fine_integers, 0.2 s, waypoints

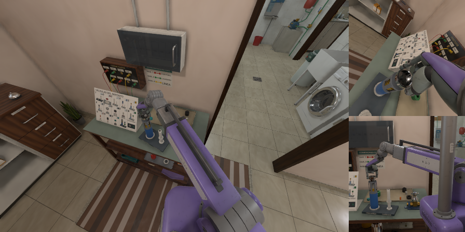R 539 412 266, 0 0 -100, 45 89 0, 19, tips -7 20 123, 37 69 123, 6 39 89, -9 33 82, -18 33 73. Base. Head 4 49. Camera 34 178 863, 65 4 -76, 7 -100 0
53945,41220,26567,7332,30540,-74,1903,-666,2017,12258,3659,6938,12295,600,3903,8947,-892,3303,8222,-1823,3348,7267,0,0,0,679,8558

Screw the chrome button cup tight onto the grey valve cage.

53923,41229,26613,7412,30518,47,274,-166,2417,12258,3325,6443,12299,599,3897,8949,-890,3298,8216,-1799,3369,7211,20,92,1,671,8560
